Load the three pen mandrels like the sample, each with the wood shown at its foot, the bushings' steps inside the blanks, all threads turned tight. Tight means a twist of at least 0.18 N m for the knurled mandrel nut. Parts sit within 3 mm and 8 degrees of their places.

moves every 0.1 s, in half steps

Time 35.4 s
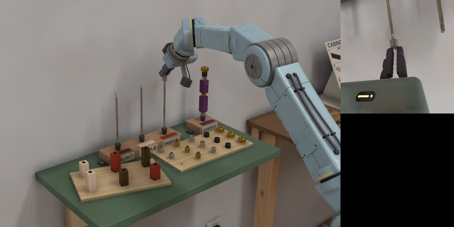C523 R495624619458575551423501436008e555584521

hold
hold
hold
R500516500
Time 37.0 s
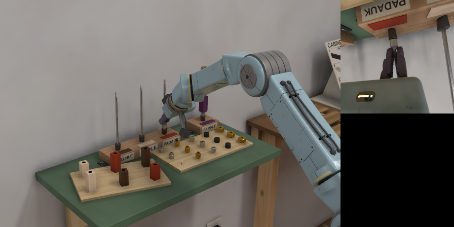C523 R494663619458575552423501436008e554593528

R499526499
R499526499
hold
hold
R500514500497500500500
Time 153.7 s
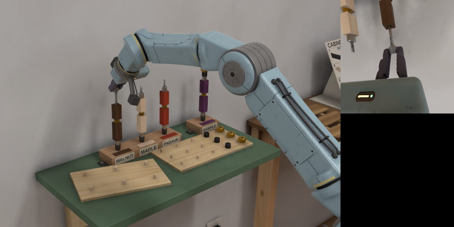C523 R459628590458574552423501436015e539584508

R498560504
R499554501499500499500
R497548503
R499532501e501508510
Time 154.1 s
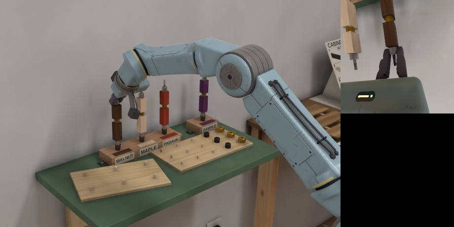C523 R459635590458574553423501436014e538585508

hold
hold
hold
R499512501497500500500
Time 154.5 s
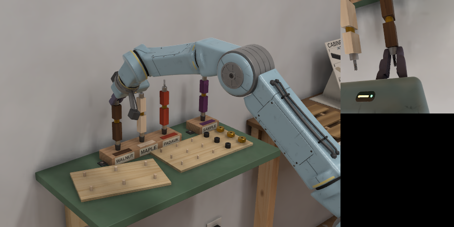C523 R459635590458574553423501436014e539585508

R500504500499500501510
R500502500
hold
hold
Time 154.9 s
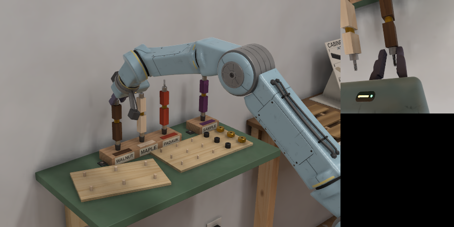C523 R459635590457573553423501436024e540584508

hold
R500498497
R503496489
R520492474
R540490464500500500506
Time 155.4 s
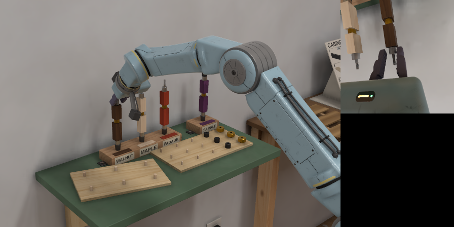C523 R461635587457574552423501436024e541581506

R566500475
R587518495
R597532515
R597536523
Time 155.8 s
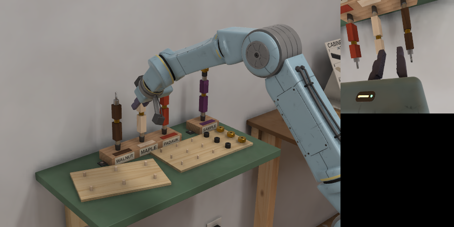C523 R478637585457573553423501436030e553572503

R598538528499500499500
R596536529
R593538529
R596538529
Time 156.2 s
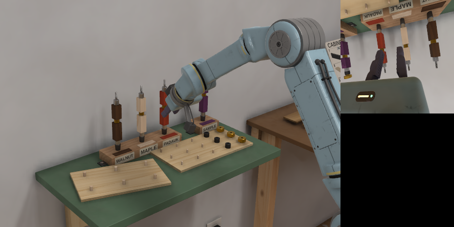C523 R499646591458574552423501436030e566569509

R595536528
R596538529499500499500
R598540530
R596538529
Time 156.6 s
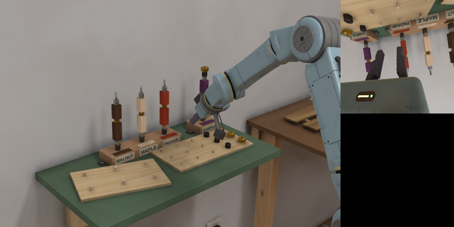C523 R521654598458574552423501436030e581570517

R593536529
R591536529
R571528522
R550520514
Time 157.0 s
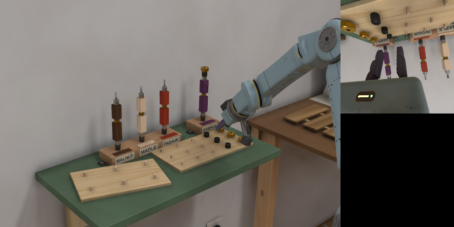C523 R539662603458575552423501436030e597574523

R526510508
R512506505497500500500
hold
R500500500500500500500
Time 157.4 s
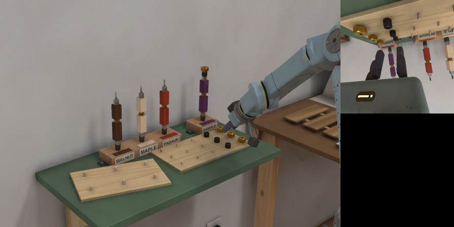C523 R543663604458575551423500436030e601575525

hold
hold
R500514500
R500532500
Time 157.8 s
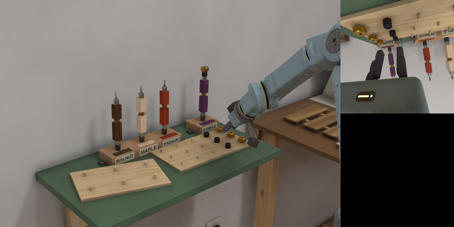C523 R543664604458575551423501436030e600576525

R500548500
R500550500
R500544500
R500534500
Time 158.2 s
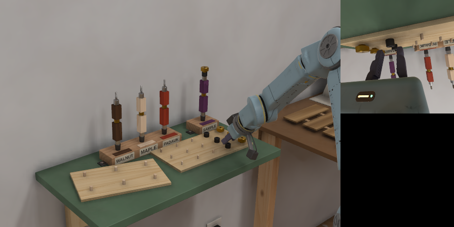C523 R543674604458575551423501436030e599580530

R504518502
R506508503
hold
hold
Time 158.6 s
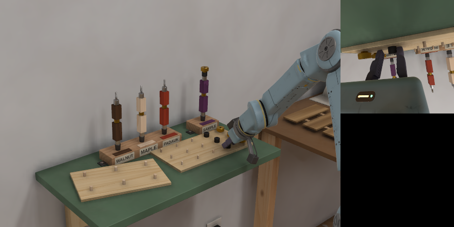C523 R544677605458575551423501436030e599582531

R500500500500500500479
hold
hold
hold
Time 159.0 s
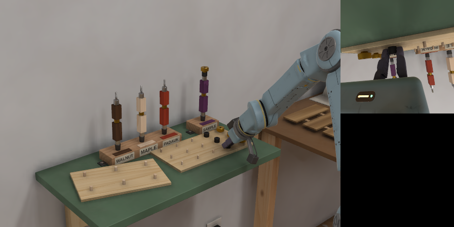C523 R544677605458575551423501436017e599582531

hold
hold
R500498500
R500486500
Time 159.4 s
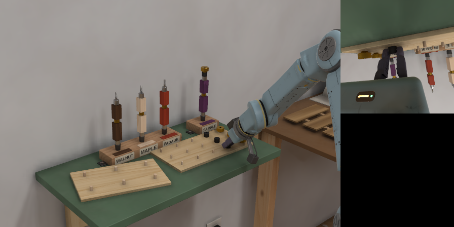C523 R544677605458575551423501436017e599582531

R499470501
R494448500
R487430501
R466422504
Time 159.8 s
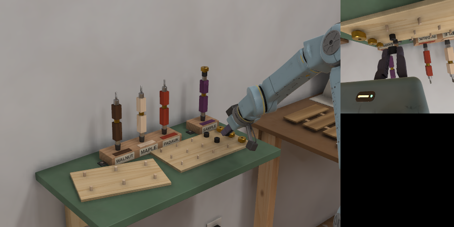C523 R542664605458575551423501436017e599577526

R447424507
R434428508
R433432509
R430434509
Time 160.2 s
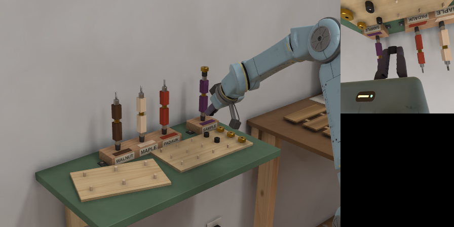C523 R528648607458575551423501436017e590573521

R430434509
R432432508
R433434509
R433434509
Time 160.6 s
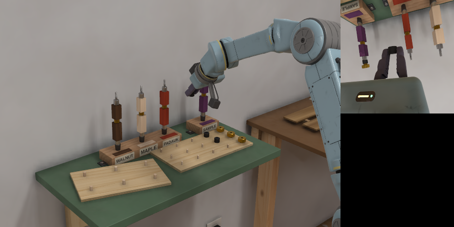C523 R512633609458575551423500436017e580572519

R430436512
R429448523
R429460535
R446484535
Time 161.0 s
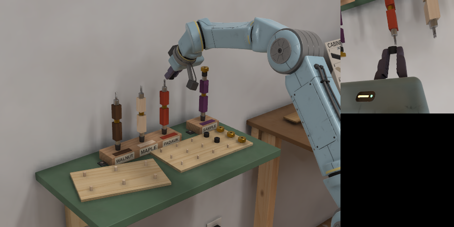C523 R497623614458575551423500436017e568578522

R467498529
R483502520
R492500510
R497500503
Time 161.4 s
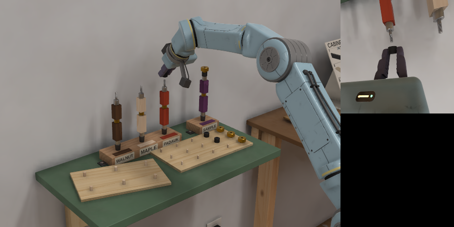C523 R494623618458575551423501436017e563585526

hold
hold
R500504500
R499510499
R500514500
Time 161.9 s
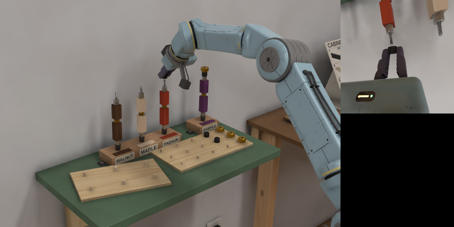C523 R494625618458575551423501436017e563585526

R500512500
R500512500
R500516500
R500522500
